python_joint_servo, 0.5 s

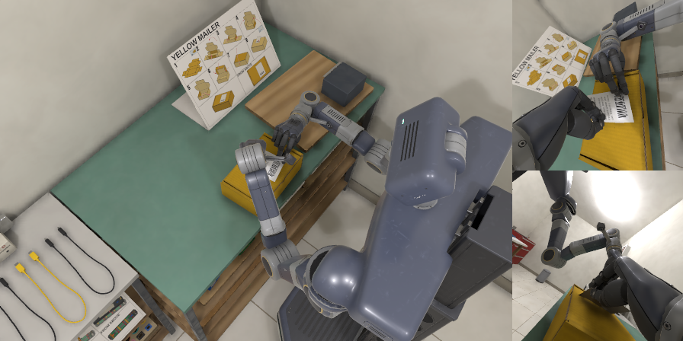R joints 46 34 -44 66 120 -105 -87, 429 -128 900, -13 85 -51, -8 50 86, 0, tips 15 41 124, 24 50 126, 6 53 124, -10 43 56, -22 42 51. L joints -22 39 -5 95 21 -100 -19, 469 -59 912, 0 0 -100, -55 84 0, 0, tips 14 -39 123, 21 -48 125, 4 -49 124, -12 -51 122, -27 -53 109. Torso joints 520. Base. Camera 47 529 2039, 31 -43 -85, -81 -59 0
right.servo_j([0.805, 0.593, -0.772, 1.151, 2.091, -1.830, -1.518])
right.gripper.move(0.000)
right.move_thumb(0.015, 0.041, 0.124)
right.move_index(0.024, 0.050, 0.126)
right.move_middle(0.006, 0.053, 0.124)
right.move_ring(-0.010, 0.043, 0.056)
right.move_little(-0.022, 0.042, 0.051)
left.servo_j([-0.391, 0.688, -0.088, 1.661, 0.362, -1.747, -0.340])
left.gripper.move(0.000)
left.move_thumb(0.014, -0.039, 0.123)
left.move_index(0.021, -0.048, 0.125)
left.move_middle(0.004, -0.049, 0.124)
left.move_ring(-0.012, -0.051, 0.122)
left.move_little(-0.027, -0.053, 0.109)
torso.move(0.520)
base.move(0.000, 0.000, 0.000)

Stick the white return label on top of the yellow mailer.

right.servo_j([0.803, 0.599, -0.772, 1.111, 2.081, -1.855, -1.552])
right.move_thumb(0.018, 0.052, 0.120)
right.move_index(0.023, 0.045, 0.124)
right.move_middle(0.006, 0.048, 0.122)
right.move_ring(-0.011, 0.044, 0.055)
left.servo_j([-0.419, 0.635, -0.107, 1.632, 0.337, -1.657, -0.330])
left.move_thumb(0.015, -0.043, 0.122)
left.move_index(0.022, -0.050, 0.125)
left.move_little(-0.028, -0.054, 0.109)
